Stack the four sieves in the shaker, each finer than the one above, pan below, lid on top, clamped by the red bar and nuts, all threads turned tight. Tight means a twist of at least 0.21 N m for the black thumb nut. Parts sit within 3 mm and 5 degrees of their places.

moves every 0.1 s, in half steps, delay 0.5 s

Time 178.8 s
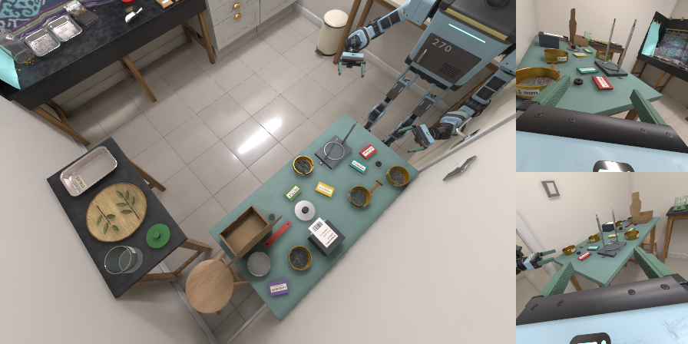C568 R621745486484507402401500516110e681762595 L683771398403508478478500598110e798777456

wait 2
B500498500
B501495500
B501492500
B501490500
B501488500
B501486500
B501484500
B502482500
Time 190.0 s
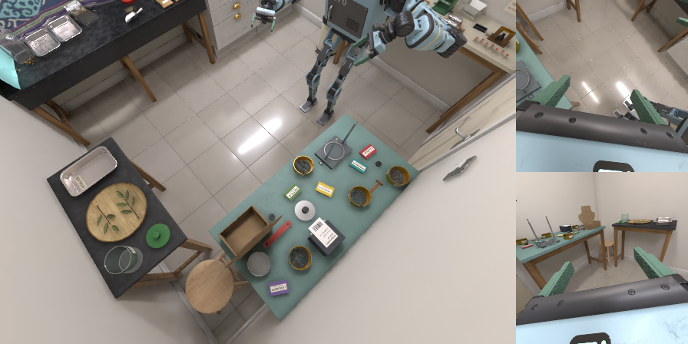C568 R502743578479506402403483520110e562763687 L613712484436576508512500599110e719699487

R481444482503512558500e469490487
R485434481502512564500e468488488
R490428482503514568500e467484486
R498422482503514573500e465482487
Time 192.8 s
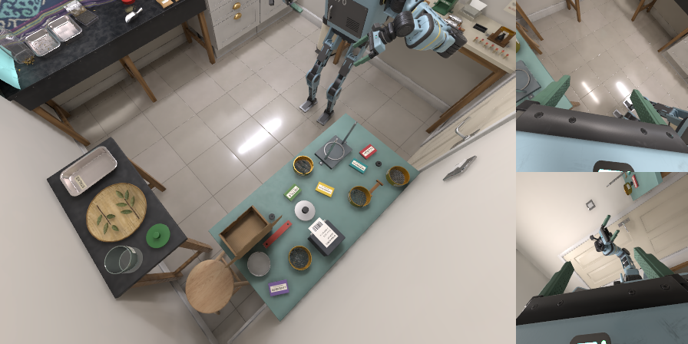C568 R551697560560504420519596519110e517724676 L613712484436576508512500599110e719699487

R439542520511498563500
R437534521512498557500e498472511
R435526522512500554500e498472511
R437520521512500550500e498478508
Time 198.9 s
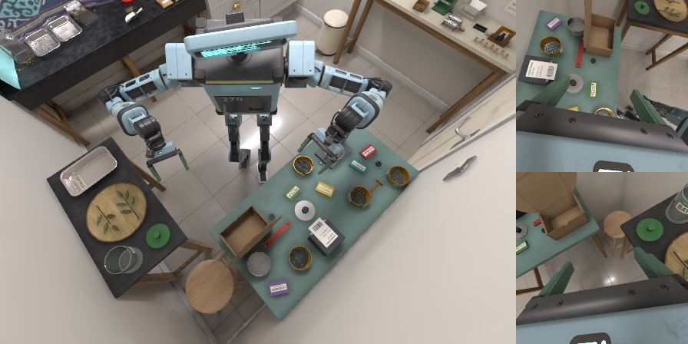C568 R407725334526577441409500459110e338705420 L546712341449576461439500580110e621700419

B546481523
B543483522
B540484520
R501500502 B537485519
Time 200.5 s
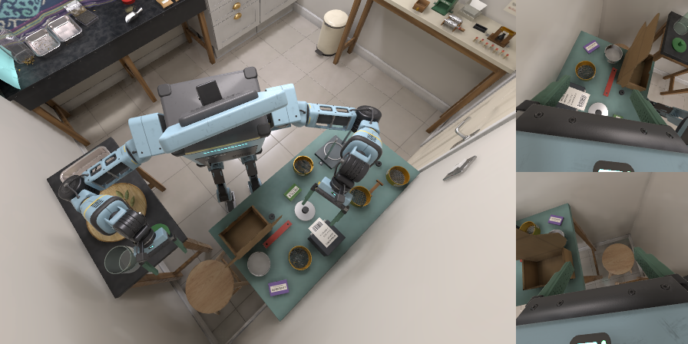C568 R416726252540576449421500439110e329705316 L549712292459576450422500563110e604700384

hold
hold
hold
hold
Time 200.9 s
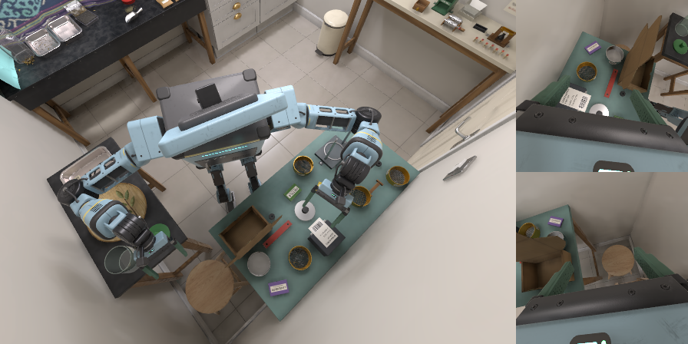C568 R416726250540576449422500438110e329705312 L550712291460576450422500563110e603700382

L481526479500504500491
L459554457500508500481
L448570444500512500500
L448572441500512500489
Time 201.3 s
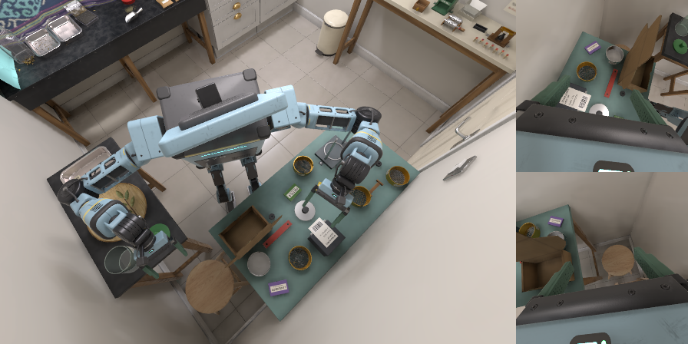C568 R416725250540576449422500438110e329705312 L550712291460576450422500563110e603700382

L446574442500512500500
L448574444500510500490
L446572442500510500500
L446574442500512500489
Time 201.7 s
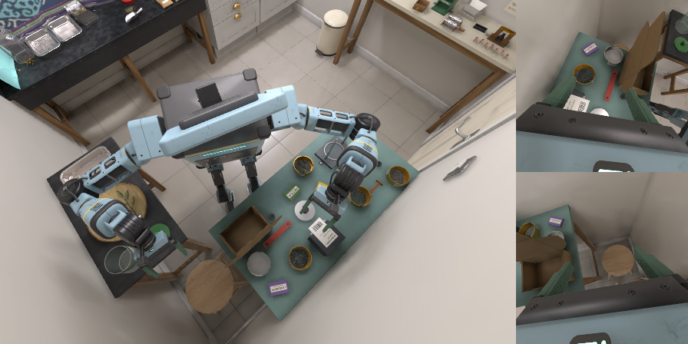C568 R416725250540576449422500438110e329705312 L544719285457577452425500566091e602703377

L446574442497512499500
L446572442497512499490
L446572442500510500500
L448572441500510500489
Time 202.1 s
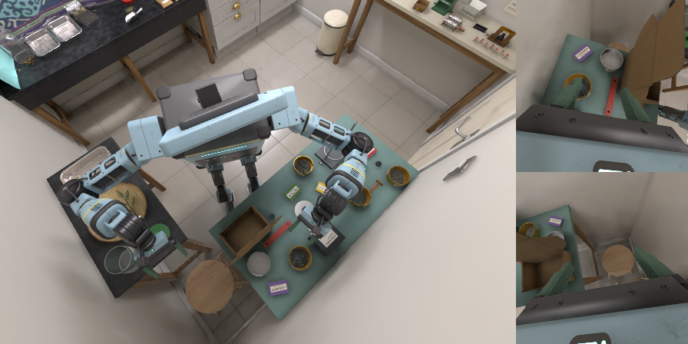C568 R416725250540576449422500438110e329705312 L532736272453577456431499572070e597714362

L448574441500512500500
L448572444500512500492
L454564449499510498500
L462552458497506499500
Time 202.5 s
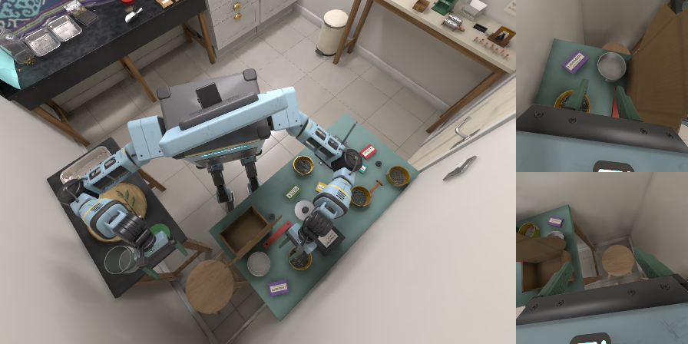C568 R416725250540576449422500438110e329705312 L520752259449577460438500578049e588724348

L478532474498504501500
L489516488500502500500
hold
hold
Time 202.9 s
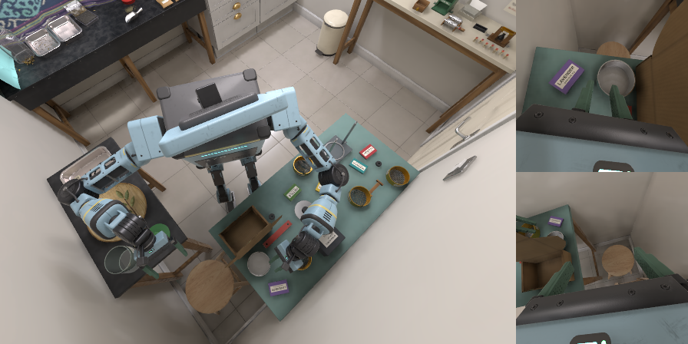C568 R416725250540577449422500438110e329705312 L509768247446577466445499584030e575731336

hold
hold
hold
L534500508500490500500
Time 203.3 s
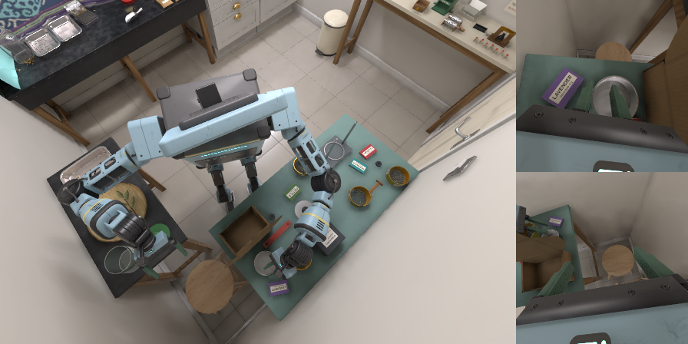C568 R416725250540576449422500438110e329705312 L504774242445577467448500585030e567734331

L566500516500480500500
L574500517500478500500
L562498514500482500500
L537500509500488500500
L515500504500494500500
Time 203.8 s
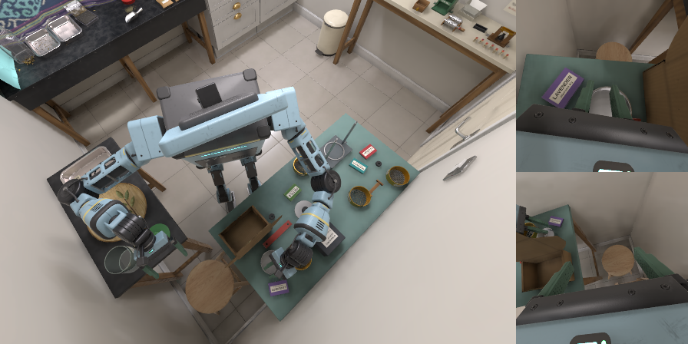C568 R416725250540576449422500438110e329705312 L505774242446577466447500585030e567734331

L506500501
L502500499
hold
hold
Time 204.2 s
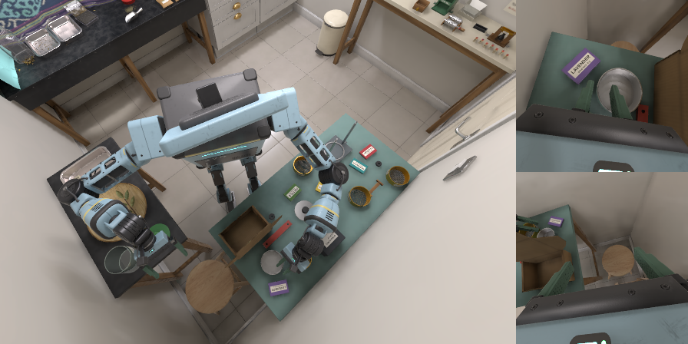C568 R417725250540576449422500438110e329705312 L520774246451577458435500576030e575733339

hold
L493518493
L485538488
L482546488
L484540487
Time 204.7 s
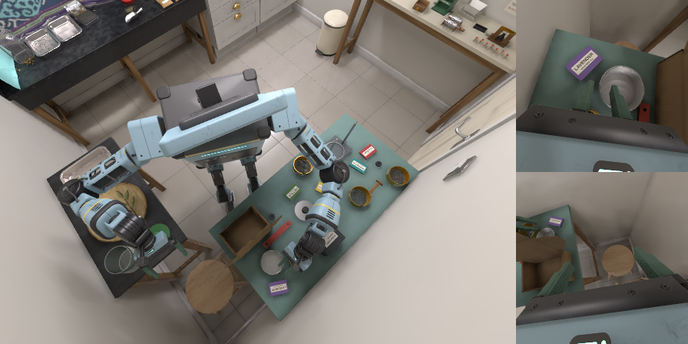C568 R416725250540576449422500438110e329705312 L521774246452577457434500575030e577733340

L487536487
L488530489
L493516493
L498504497
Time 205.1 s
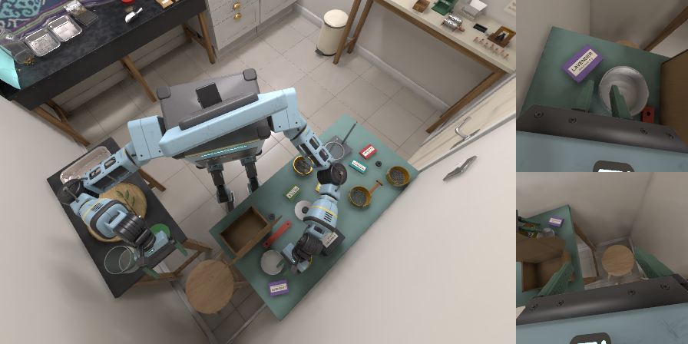C568 R416726250540576449422500438110e329705312 L519780244452577458434500575030e575735339

hold
L501500502500500500470
hold
hold
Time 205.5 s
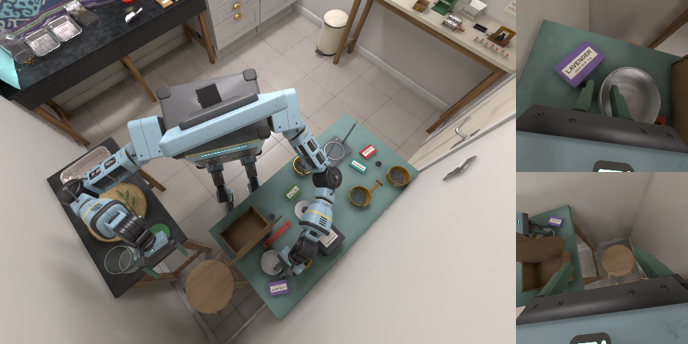C568 R416725250540576449422500438110e329705312 L516787242452577458434500575030e570738337

hold
hold
hold
hold
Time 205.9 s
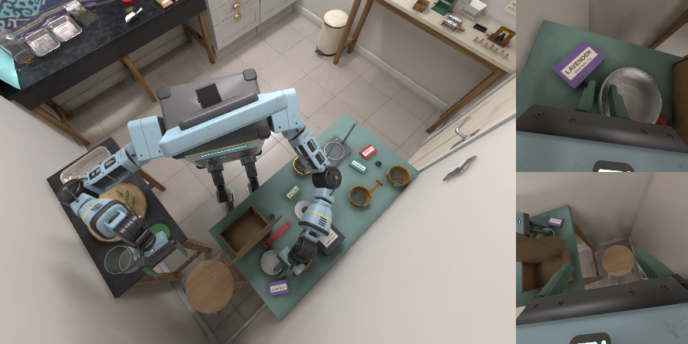C568 R416725250540576449422500438110e329705312 L516787242452577457434500575017e569738337

hold
R488526515500492500484 L500470500
R475552531500482500462 L504436502
R466566542500476500500 L507408507e532458500
R464574546500474500460 L513400515
R464580546500474500469 L521396520
R464578546500474500469 L524400525
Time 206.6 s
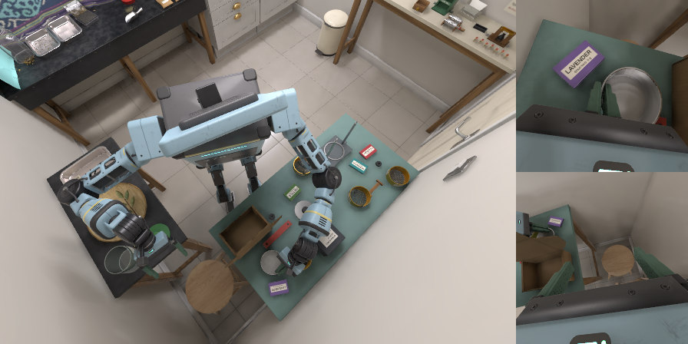C568 R416726250540576450422500437110e329705312 L516787242452577458434500575005e569738337

R467568541500476500500 L529402529
R474554532500480500500 L532406534
R485530520 L545420545
R494510506 L555436557
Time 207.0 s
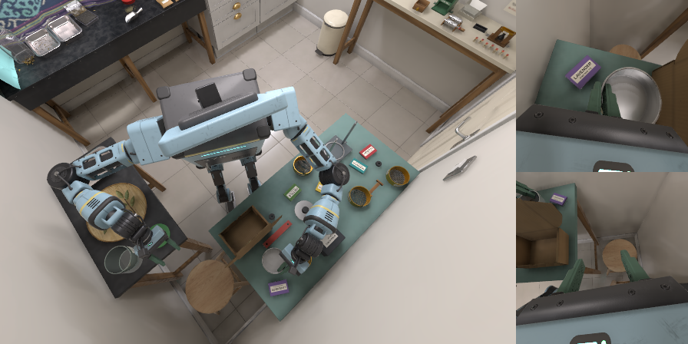C568 R409741259548577458435500424059e321699326 L518767244452577457434501575005e575731337

L566458566
L572480572
L575494575
L575498575
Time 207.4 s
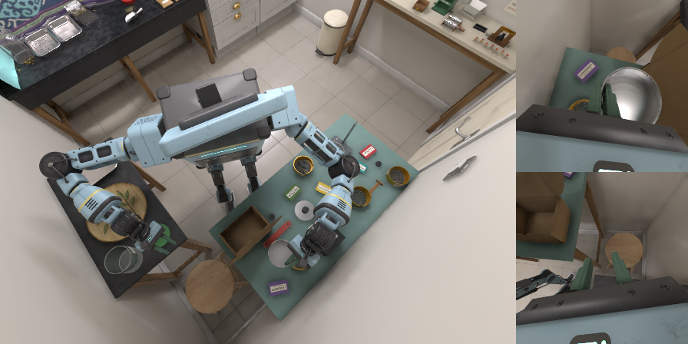C568 R403755268555577466448500415035e317691335 L525746251452577457434500575005e583722341

L575502575
L572502575
L564500566
L552500552
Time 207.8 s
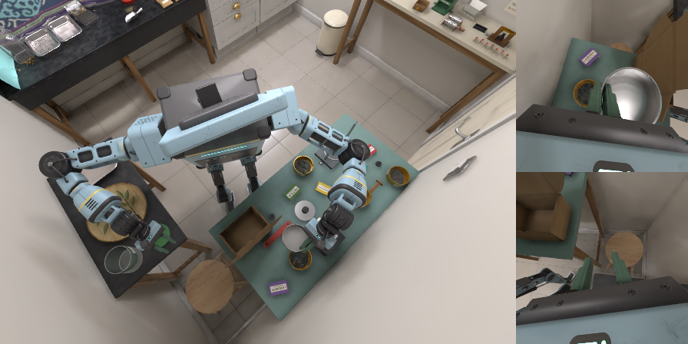C568 R402755268555577466448500415035e317690335 L540738265452577457434500575005e594716355

L529500529
hold
L500500500
hold
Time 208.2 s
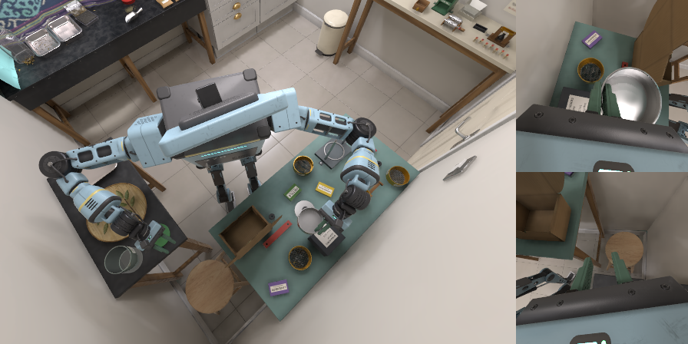C568 R403755268555577466448500415035e317690335 L556738282452577457434500575005e601710376

hold
B499502500
B498504501
B497507502
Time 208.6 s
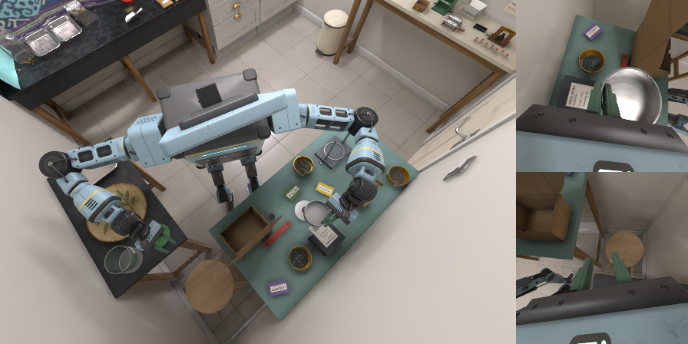C568 R402755268555577466448500415035e317690335 L561738287452577457434500575005e603705385

B497510503
B496514504
B494517505
B493519506
B492521506
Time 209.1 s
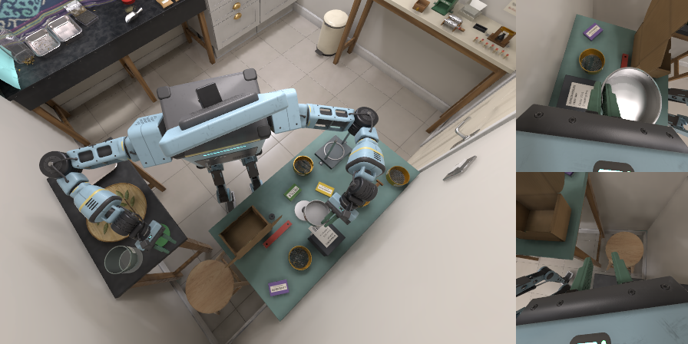C568 R403755268555577466448500415035e318690336 L561738287452577457434500575005e603705386

B491524507
B490526507
B490528508
B489530509
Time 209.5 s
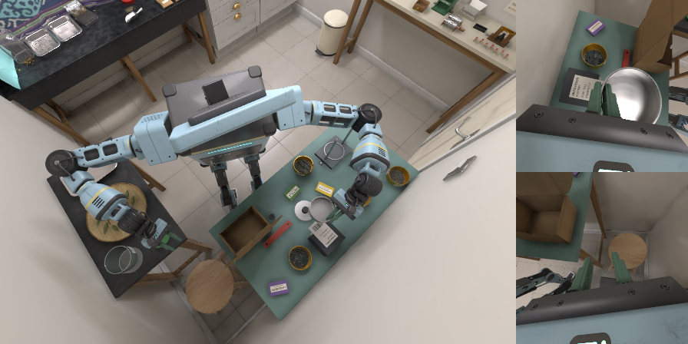C568 R410755271555577467449500414035e324690337 L568738292453577457433500574005e608705391

B488532510
B488534510
B487536510
B487537510
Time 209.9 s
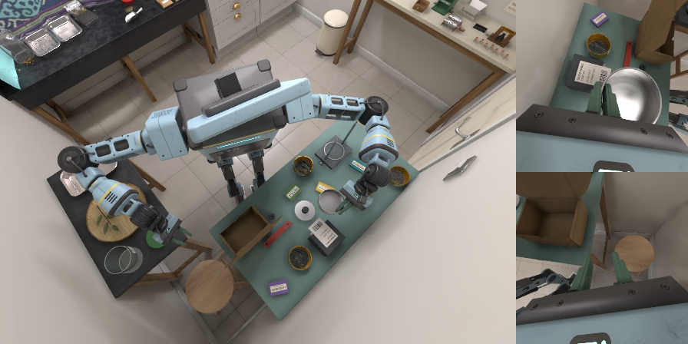C568 R421755276556577468451500413035e334690341 L578738300454577456431500573005e617705400

B486537511
B486538511
B486539511
B486539511
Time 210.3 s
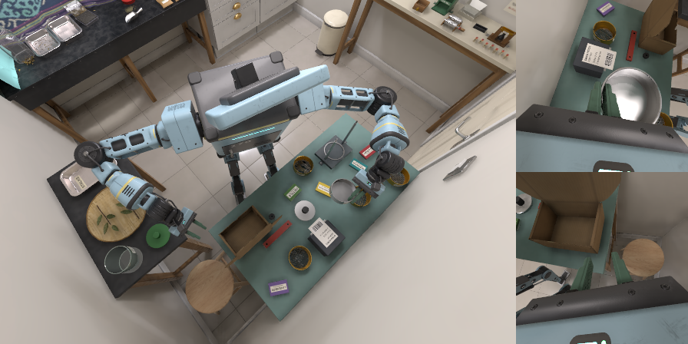C568 R436755283557577470453500412035e347690345 L593738312455577454429500571005e629705413

B485539511
B485539511
B486539511
B487538511
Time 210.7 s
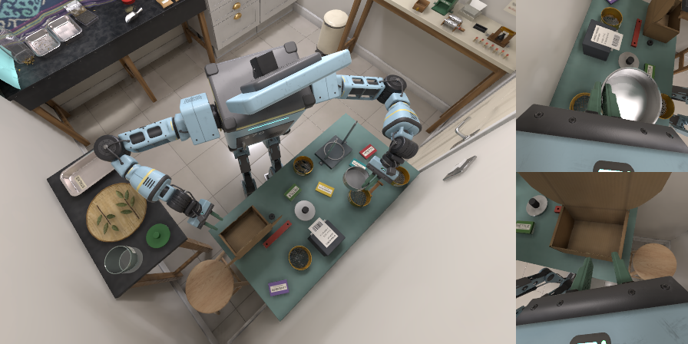C568 R454755293558577471456500410035e363690352 L610738327456577453427500568005e642705429

B487537511
B487535511
B487534510
B487533509
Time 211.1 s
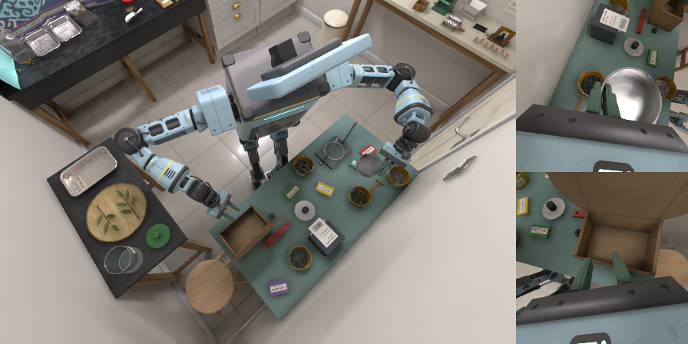C568 R472755303558577473459500409035e379690359 L627738342458577451425500566005e656705445

B488532509
B490529509
B491527508
B491525507
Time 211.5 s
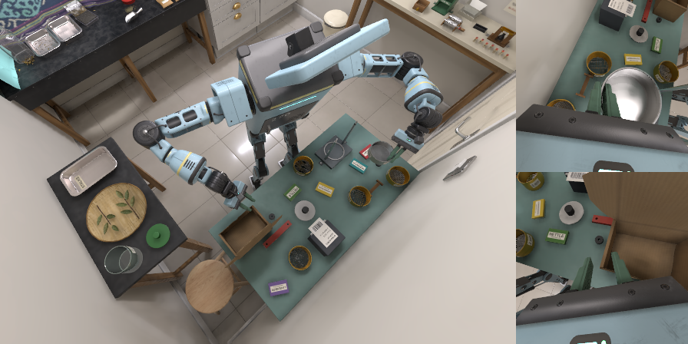C568 R490755313559577475462500407035e394690366 L643738358459577450422500563005e668705462

B491523506
B492520506
B494517505
B495514504
